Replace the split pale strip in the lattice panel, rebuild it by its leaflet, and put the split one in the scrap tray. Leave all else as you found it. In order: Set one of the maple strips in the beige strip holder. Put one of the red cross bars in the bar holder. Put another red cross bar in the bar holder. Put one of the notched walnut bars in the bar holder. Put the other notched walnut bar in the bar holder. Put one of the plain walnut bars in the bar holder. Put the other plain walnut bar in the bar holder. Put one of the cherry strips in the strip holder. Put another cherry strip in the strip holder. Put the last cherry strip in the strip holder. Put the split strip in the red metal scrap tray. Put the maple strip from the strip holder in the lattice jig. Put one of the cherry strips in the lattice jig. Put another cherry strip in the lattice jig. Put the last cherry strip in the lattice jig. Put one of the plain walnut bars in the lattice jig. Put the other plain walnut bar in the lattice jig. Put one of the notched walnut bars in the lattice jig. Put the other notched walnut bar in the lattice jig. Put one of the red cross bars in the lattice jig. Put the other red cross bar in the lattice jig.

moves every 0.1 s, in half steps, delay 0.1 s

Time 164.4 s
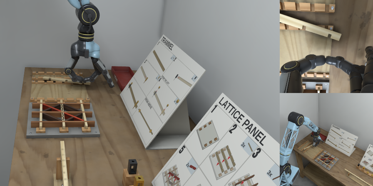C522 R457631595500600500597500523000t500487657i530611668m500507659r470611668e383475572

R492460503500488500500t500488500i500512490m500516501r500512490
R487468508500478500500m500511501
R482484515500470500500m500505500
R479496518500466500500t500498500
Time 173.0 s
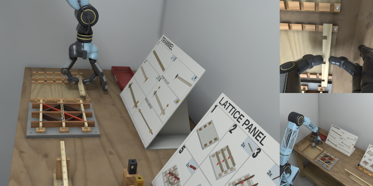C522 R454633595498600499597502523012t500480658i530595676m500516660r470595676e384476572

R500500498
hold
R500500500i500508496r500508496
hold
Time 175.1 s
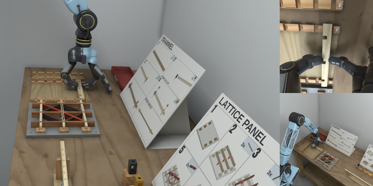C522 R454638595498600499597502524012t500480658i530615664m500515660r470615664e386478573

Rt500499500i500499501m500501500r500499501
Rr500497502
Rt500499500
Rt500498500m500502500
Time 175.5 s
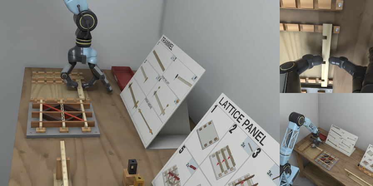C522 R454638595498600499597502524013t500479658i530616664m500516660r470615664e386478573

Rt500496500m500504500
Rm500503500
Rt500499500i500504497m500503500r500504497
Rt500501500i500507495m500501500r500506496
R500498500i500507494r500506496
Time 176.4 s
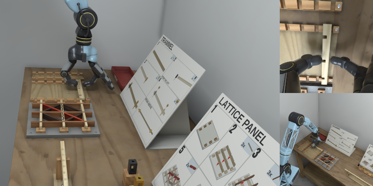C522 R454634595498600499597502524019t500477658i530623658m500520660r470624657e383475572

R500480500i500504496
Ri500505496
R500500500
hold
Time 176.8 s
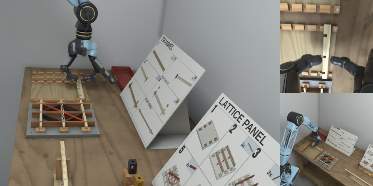C522 R454630595498600499597502524019t500477658i530623659m500520660r470625657e382474572

R500498500500498500500t500502500i500501499m500499500
R500492500500496500500t500502499i500499501m500497499
R500484500500494500500t500501500i500499500m500499500
R502488498500486500500t500502499i500499501m500497499
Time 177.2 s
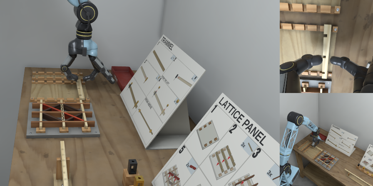C522 R454629595498600499597502525017t500479658i530625657m500518660r470625657e381473571

R503496495500476500500t500501500i500501499m500500501
R503500495500466500500
R502498498502462500500
R503498495502462500500m500501500
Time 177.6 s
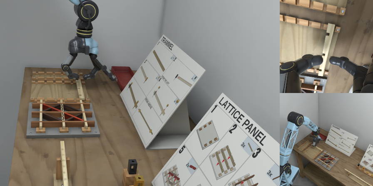C522 R454628594499600499590502544015t500479658i530625657m500518660r470625657e382473568

R503500495500462500500
R503502495500462500500
R503500495500462500500
R505500493500462500500
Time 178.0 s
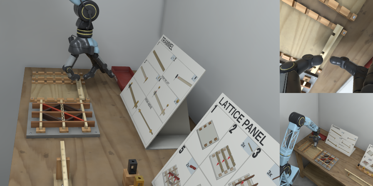C522 R455628594499600499576501565016t500479658i530625657m500519660r470625657e383473565

R503500495502462500500
R503500495502462500500
R503498495500462500500
R503500495500462500500
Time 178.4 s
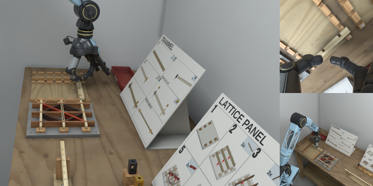C522 R456628592499600500551500586016t500479658i530625657m500519660r470625657e385474560

R504500497500462500500
R503500493502464500500
R503500495502464500500
R503500495500462500500
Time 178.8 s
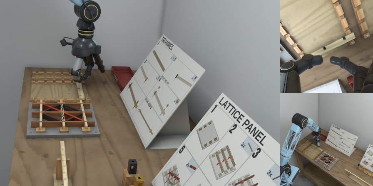C522 R456628591500600500525500597016t500479658i530625657m500519660r470625657e386474555

R503500495500462500500
R503500495500462500500
R503502493500462500500
R504504497502466500500
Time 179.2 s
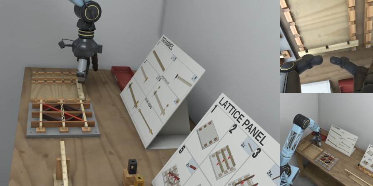C522 R457628590500600500495500600016t500479658i530625657m500519660r470625657e388475552

R504508497502472500500
R502518498500480500500
R500528498500490500500
R500520500
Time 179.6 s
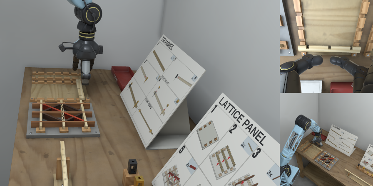C522 R458631590500600500477499597016t500479658i530625657m500519660r470625657e391477550

R500506498500500500500
R500498500
hold
R500502500
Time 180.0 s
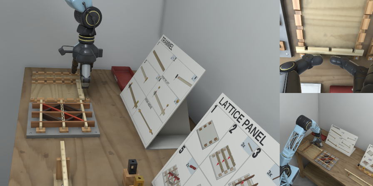C522 R458633590500600501476499597016t500479658i530625657m500519660r470625657e392477550

R500510498
R502518498
R502522500
R502518500
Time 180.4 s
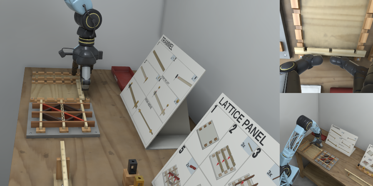C522 R458636589500600501476499597016t500479658i530625657m500519660r470625657e393479550

R500512500
R502508500
R502508500
R502508500t500499501
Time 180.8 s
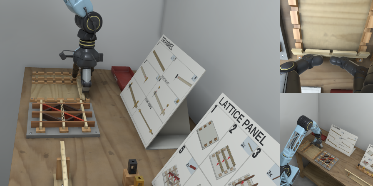C522 R459637590500600501476499597015t500480657i530625657m500518660r470625657e394480550

R500508500
R500506500t500498502
R502504500
R502500502
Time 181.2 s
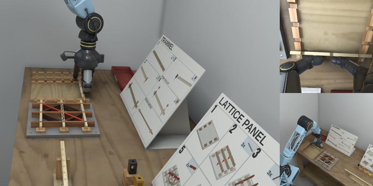C522 R460638590500600500476500597015t500480657i530625657m500519660r470625657e395481551

R504494501t500498502
R504488501
R502480500t500501500
R498478498t500501499
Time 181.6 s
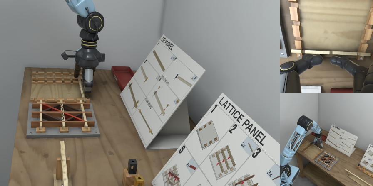C522 R460636590500600500476499597017t500478659i530625657m500519660r470625657e395480550

R489476498
R481480495
R468488493
R460496491
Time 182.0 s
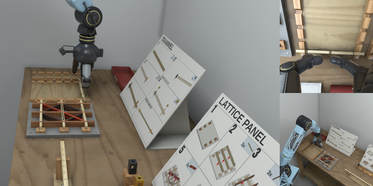C522 R456632589500600501476499597016t500479658i530625657m500519660r470625657e390476549

R462500490498500500500
R468500491
R481500495
hold
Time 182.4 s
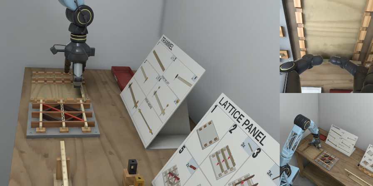C522 R450632587500600500476500597016t500479658i530625657m500519660r470625657e387474549

R500500500
hold
hold
R500508500
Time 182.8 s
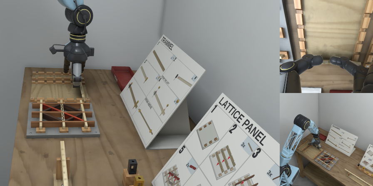C522 R450632587500600500476500597016t500479658i530625657m500519660r470625657e387473549

R500518500
R500524500
R500524500
R504518501
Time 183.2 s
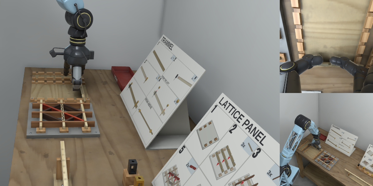C522 R450636587500600500476500597016t500479658i530625657m500519660r470625657e389475550

R511514502
R511508502
R509502503
R509498503
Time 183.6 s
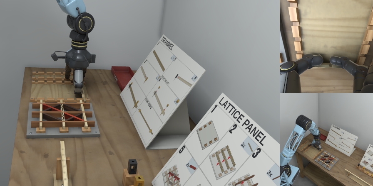C522 R451638588500600500476500597016t500479658i530625657m500519660r470625657e392477551

R509498503
R500498500
R492492499
R491478497
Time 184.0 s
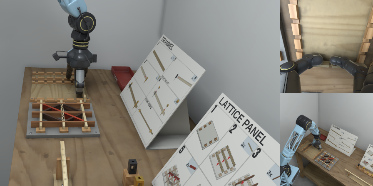C522 R452638588500600500476500597016t500479658i530625657m500519660r470625657e391477551

R496468499
R498466498
R498470498
R500482500
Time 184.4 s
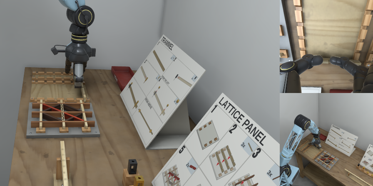C522 R451631588500600500476500597016t500479658i530625657m500519660r470625657e387473549

hold
hold
hold
R498486498
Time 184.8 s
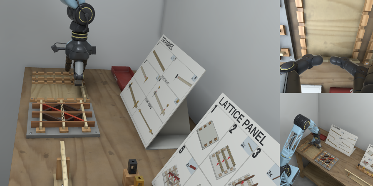C522 R451630588500600500476500597016t500479658i530625657m500519660r470625657e386473549

R497474494500502500500
R491472473500512500500
R485482450500522500500
R480492430500530500500
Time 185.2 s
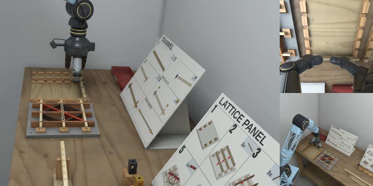C522 R449625582500600500485500599016t500479658i530625657m500519660r470625657e381469547

R476498419500536500500
R475500415500538500500
R475500413500538500500
R475500415500536502500
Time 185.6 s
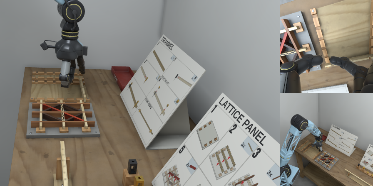C522 R445625567500600500508500600016t500479658i530625657m500519660r470625657e377466543

R475500415500536500500
R475500415500538500500
R475500417500536500500
R477502425498532500500
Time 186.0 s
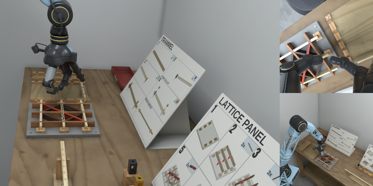C522 R439625546501600501539499592016t500479658i530625657m500519660r470625657e371463536

R481508436498528502500
R487516460500518500500
R494524479500510500500
R499518492
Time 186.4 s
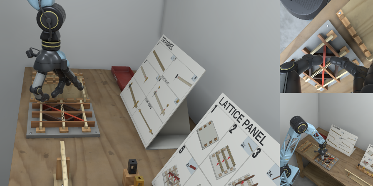C522 R436628537501600501552499586016t500479658i530625657m500519660r470625657e370463533

hold
hold
hold
R498512502
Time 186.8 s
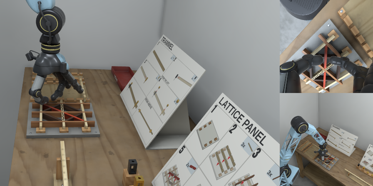C522 R436629536500600501552499585016t500479658i530625657m500519660r470625657e372464533

R498522502498500500500
R500526500
R500522500
R498514500
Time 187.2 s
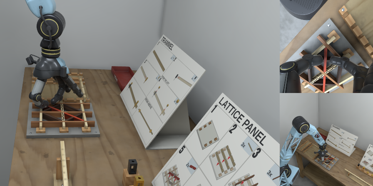C522 R436634536500600500552500585016t500479658i530625657m500519660r470625657e376466533

hold
hold
Rt500503501m500497501
Rt500504501m500496501
Rt500504500
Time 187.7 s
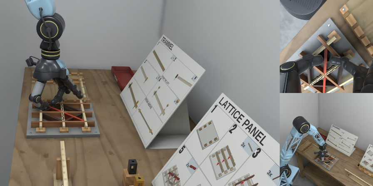C522 R436634536500600500552500585013t500481658i530625657m500517660r470625657e376466533

Rt500504500m500495500
Rt500504500m500495500
Rt500504500
Rt500504500m500495501
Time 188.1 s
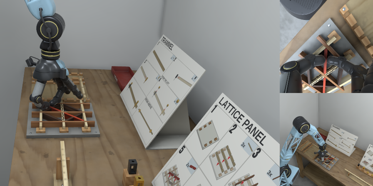C522 R436635536500600500552500585001t500486658i530625657m500511660r470625657e376466533

Rt500500499m500499500
Rt500502498i500497503m500496497r500498501
R500502500i500494505r500496503
R500494500t500504498i500494505m500495497r500496504
R500484500i500495504m500494497r500493506
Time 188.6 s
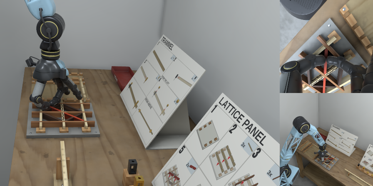C522 R436635536500600500552500585001t500486658i530621660m500510660r470621660e376466533

R500474500t500505498i500494505m500493497r500492506
R500470500i500492506m500492496r500493505
R498468502t500504498i500492506m500493497r500492506
R497466507500502500500i500493505r500492505
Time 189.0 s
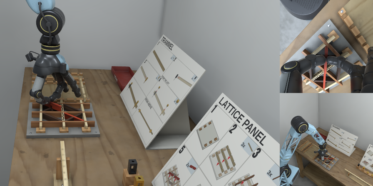C522 R436628537500600500552500585001t500486658i530612667m500510660r470613667e371463534

R490468526500508500500i500493505r500492505
R483476552500514500500i500494504r500493504
R473486576500518500500t500505497i500497502m500493496r500493504
R467494591500522500500m500492495r500493504
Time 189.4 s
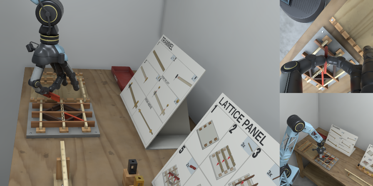C522 R432623547500600500560500580001t500486658i530605672m500510660r470603672e365460539

R462498598500524502500t500506496m500490494
R463500602500524502500t500507496i500499500m500489494r500497501
R465500600502524500500t500508495m500488493r500498501
R463500600502524500500t500509495i500499501m500486492r500498501
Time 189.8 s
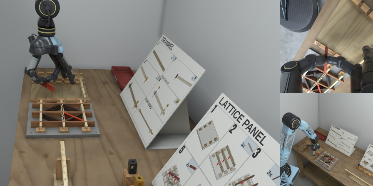C522 R425623565500600499572501570000t500486658i530604672m500510660r470598675e362459548

R463500600502524500500i500496502r500497501
R463500600500524502500i500497502r500498500
R463500600500524502500i500501499r500498500
R463500600502524500500i500499500
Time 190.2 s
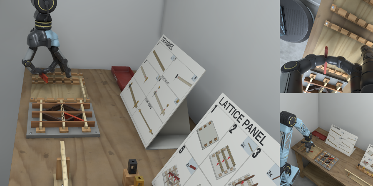C522 R416623590500600499585501553000t500486659i530602674m500510660r470595676e358458561

R463500600502524500500i500499500
R463500600502524500500
R465500600502524500500i500497501
R465500600502524500500
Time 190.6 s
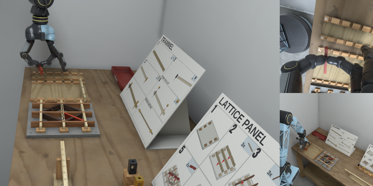C522 R408623611500600500593500537000t500486659i530600674m500510660r470594676e354459571

R467510589500522500500i500496502
R473532568500516502500i500496502
R483542544502510502500
R493540517
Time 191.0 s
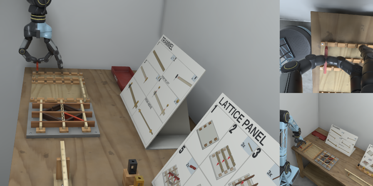C522 R402627626500600499597501525000t500486659i530596676m500510660r470594676e354462580

R499526504
R500512500t500507495i500499500m500488493
Rt500505497m500492496r500499501
Rt500504497i500499500m500494496
